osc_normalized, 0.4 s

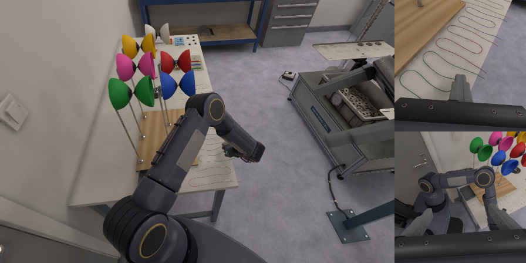R 333 -51 1339, -21 73 -65, 97 23 -4, 110. L 579 169 787, 37 63 -69, 86 -50 0, 0. Camera 40 35 1556, 55 30 -78, 47 -88 0

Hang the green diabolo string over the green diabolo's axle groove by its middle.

[0.000, 0.000, 0.000, 0.000, 0.000, 0.000, -1.00, 0.002, -0.002, 0.096, 0.000, 0.000, 0.000, 1.00]
